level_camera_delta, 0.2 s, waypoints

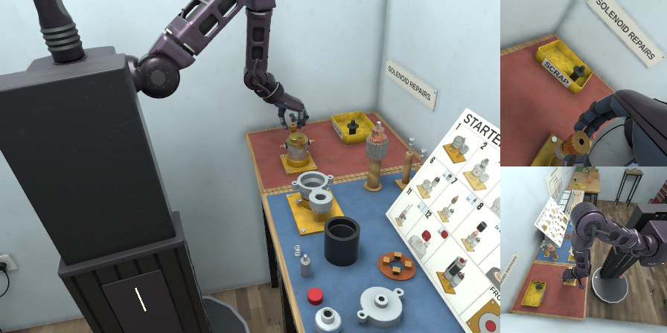R 70 532 989, 0 100 0, 99 0 14, 26, tips 13 20 104, 20 58 105, 5 58 105, -8 33 55, -18 33 50. Base. Camera 645, -6 56 83, 99 11 0

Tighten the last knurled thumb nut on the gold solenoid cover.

R501500500500501500497t499503500i500497500m500498500r500500500l500500500 B500500500
